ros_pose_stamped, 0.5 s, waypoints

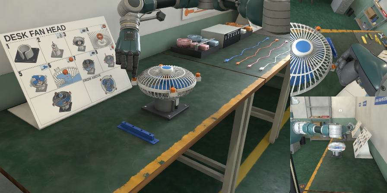R 375 -443 136, 0 -1 -100, 53 85 -1, 0, tips 21 44 80, 17 51 125, 6 43 74, -10 40 66, -22 38 60. Base. Camera 827 318 478, -49 -75 -43, -84 54 2
pose: {position: {x: 0.3752, y: -0.4425, z: 0.1355}, orientation: {x: 0.277, y: 0.961, z: -0.003, w: 0.000}}
gripper: {position: 0.0000}
thumb: {thumb_x: 0.0208, thumb_y: 0.0438, thumb_z: 0.0803}
index: {index_x: 0.0166, index_y: 0.0511, index_z: 0.1254}
middle: {middle_x: 0.0057, middle_y: 0.0433, middle_z: 0.0744}
ring: {ring_x: -0.0096, ring_y: 0.0401, ring_z: 0.0662}
little: {little_x: -0.0220, little_y: 0.0383, little_z: 0.0596}
base: {forward: 0.0000, left: 0.0000, turn_left: 0.000}

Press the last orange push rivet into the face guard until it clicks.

pose: {position: {x: 0.3716, y: -0.4407, z: 0.1556}, orientation: {x: 0.277, y: 0.961, z: -0.003, w: 0.000}}
thumb: {thumb_x: 0.0214, thumb_y: 0.0443, thumb_z: 0.0808}
index: {index_x: 0.0167, index_y: 0.0489, index_z: 0.1243}
middle: {middle_x: 0.0057, middle_y: 0.0433, middle_z: 0.0743}
ring: {ring_x: -0.0097, ring_y: 0.0397, ring_z: 0.0666}
little: {little_x: -0.0222, little_y: 0.0383, little_z: 0.0603}
